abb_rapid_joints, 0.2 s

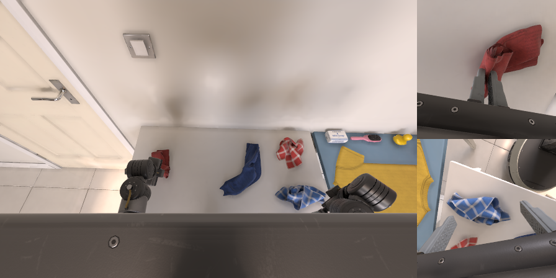R joints -15 -6 35 127 11 -112 -76, 235 -421 930, 0 0 -100, -51 86 0, 110. L joints -10 -5 2 98 -2 -71 75, 407 225 808, 29 -7 -95, 93 -22 30, 8. Torso joints 939. Base. Head 0 60. Camera 117 0 1618, 50 0 -87, 0 -100 0
T_ROB_R: MoveAbsJ [-14.8,-5.7,35.5,127.2,10.7,-112.1,-76.4], vmax, fine, tool0;
T_ROB_R: g_MoveTo 110.0;
T_ROB_L: MoveAbsJ [-9.7,-5.0,2.4,98.0,-2.4,-71.2,75.2], vmax, fine, tool0;
T_ROB_L: g_MoveTo 7.7;
Set_torso [938.8];
Set_base [0.0,0.0,0.0];
Set_head [0.0,59.9];

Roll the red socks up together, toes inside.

T_ROB_L: MoveAbsJ [-6.1,-2.2,-2.7,96.5,2.8,-80.1,77.1], vmax, fine, tool0;
T_ROB_L: g_MoveTo 4.1;
Set_base [0.0,0.1,0.0];
